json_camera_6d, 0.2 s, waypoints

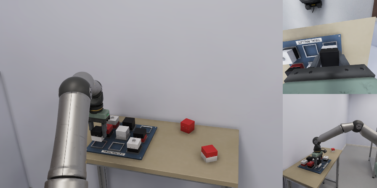R -195 181 1336, 4 91 41, -94 -10 32, 50. Base. Camera 775, -4 -91 -41
{"arm": {"position": [-0.195, 0.181, 1.336], "rotation": [-0.336, 0.399, -0.853, -0.941, -0.101, 0.323], "gripper": 0.050}, "base": [0.000, 0.000, 0.000]}

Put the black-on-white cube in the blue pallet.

{"arm": {"position": [-0.197, 0.195, 1.343], "rotation": [-0.299, 0.403, -0.865, -0.953, -0.090, 0.288], "gripper": 0.038}, "base": [0.000, 0.000, 0.000]}
